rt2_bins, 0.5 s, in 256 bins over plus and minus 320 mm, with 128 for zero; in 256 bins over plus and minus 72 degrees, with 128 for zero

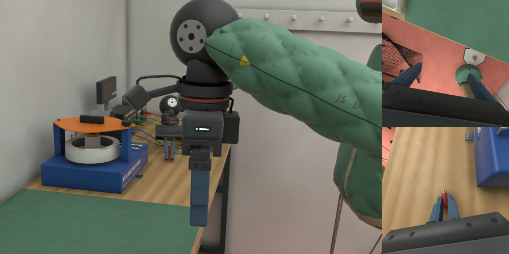R 694 -419 16, -5 57 -82, 100 9 0, 12. L 561 628 332, 0 0 -100, 0 -100 0, 110. Base. Camera 556 1166 572, 4 -96 -26, -100 -5 3

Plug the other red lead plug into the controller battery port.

0 129 125 139 128 128 124 255 128 128 128 128 128 128 0 128 128 128
